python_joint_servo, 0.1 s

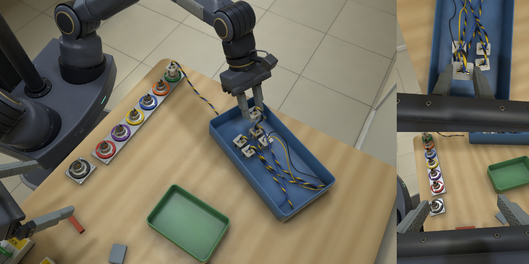R joints 19 4 -16 77 32 97 80, 405 -355 204, 29 69 -66, 91 -41 -2, 110. L joints -5 55 40 45 -46 69 -5, 690 24 95, 39 -28 -88, -58 -82 0, 31. Torso joints 286. Camera 731 -457 741, -19 49 -85, 93 36 0
right.servo_j([0.333, 0.078, -0.286, 1.347, 0.565, 1.699, 1.403])
right.gripper.move(0.110)
left.servo_j([-0.087, 0.959, 0.691, 0.785, -0.809, 1.211, -0.080])
left.gripper.move(0.031)
torso.move(0.286)

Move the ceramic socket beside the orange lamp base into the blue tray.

left.servo_j([-0.051, 0.944, 0.687, 0.860, -0.807, 1.161, -0.066])
left.gripper.move(0.000)
